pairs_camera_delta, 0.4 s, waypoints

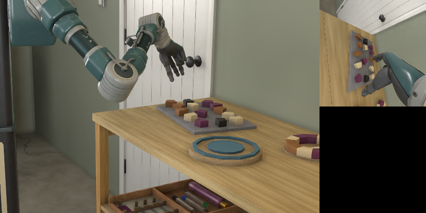R 57 -110 1889, 35 93 13, 27 -23 93, 96, tips 15 -12 123, 24 105 124, 6 106 125, -10 40 66, -22 39 60. Base. Camera 565, 2 -97 -25

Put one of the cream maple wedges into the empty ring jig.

position x=+0 y=+30 z=+8 thumb thumb_x=+0 thumb_y=+0 thumb_z=+0 index index_x=+0 index_y=+0 index_z=+0 middle middle_x=-1 middle_y=+0 middle_z=+0 ring ring_x=+0 ring_y=+0 ring_z=+1 little little_x=+0 little_y=-1 little_z=+1 | base forward=+0 left=+0 turn_left=+0.0
